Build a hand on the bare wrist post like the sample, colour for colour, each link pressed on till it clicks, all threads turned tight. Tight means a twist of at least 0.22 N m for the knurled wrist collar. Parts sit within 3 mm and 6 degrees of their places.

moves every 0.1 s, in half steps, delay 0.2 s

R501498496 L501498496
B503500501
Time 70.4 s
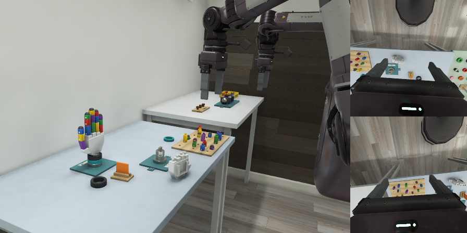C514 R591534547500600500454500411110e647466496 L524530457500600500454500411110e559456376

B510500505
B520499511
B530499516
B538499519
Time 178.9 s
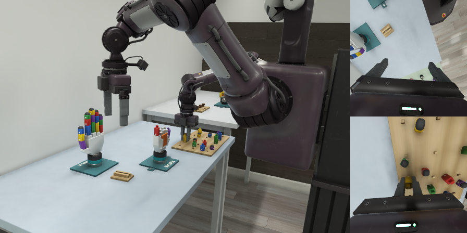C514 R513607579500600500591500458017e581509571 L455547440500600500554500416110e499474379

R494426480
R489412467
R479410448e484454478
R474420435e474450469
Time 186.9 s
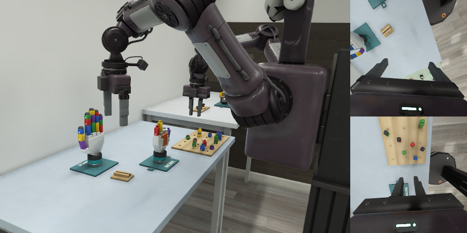C514 R522569550499600500591500459027e595481561 L455547440500600500554500416110e499474379

R570554563502498498500
R568556561e555560527
R564556560500500500500e556566525
R561554557500500500500e553566518
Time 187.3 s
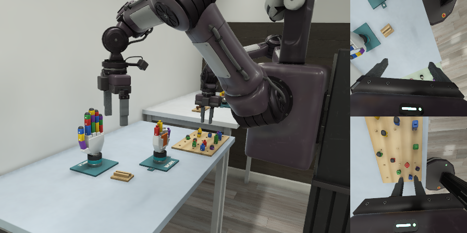C514 R537581564500600500591500459027e609490568 L455547440500600500554500416110e499474379

R549540544e537550510
R533526528e524526503
R516512512
R504502501
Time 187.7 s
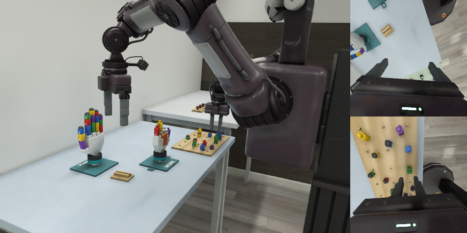C514 R550592577500600500592500460027e621504572 L455547441500600500554500416110e499474379

hold
hold
hold
hold
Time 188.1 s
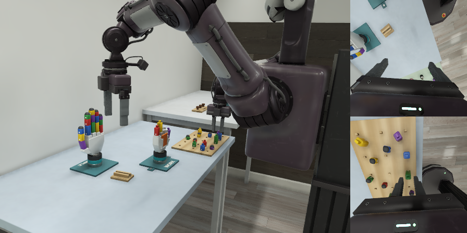C514 R552594578500600500592500460027e623506572 L455547441500600500554500416110e499474379

R501498496
R499496496
hold
hold
hold
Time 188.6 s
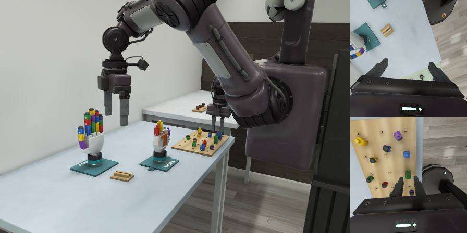C514 R551594578500600500592500460027e623505572 L455547441500600500554500416110e499474379

R500520498500502500500e495510505
R500540498500504500500e492522508
R502554498500504500500e491534510
R500554498500502500473e488530509
R500540498e490516506
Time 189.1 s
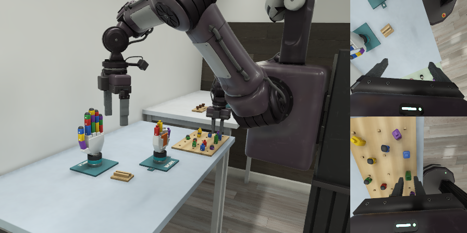C514 R551598578500600500591500458027e622508573 L455547440500600500554500416110e499474379

R500520498e491510504
R502506498
R502502498
hold
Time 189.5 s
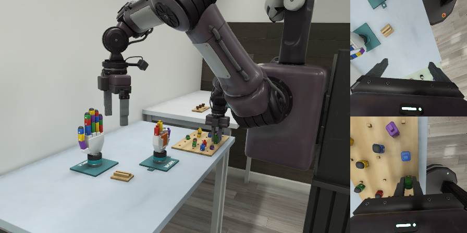C514 R551607578500600500591500458017e620513574 L455547441500600500554500416110e499474379

hold
hold
hold
R501480496
R495456493
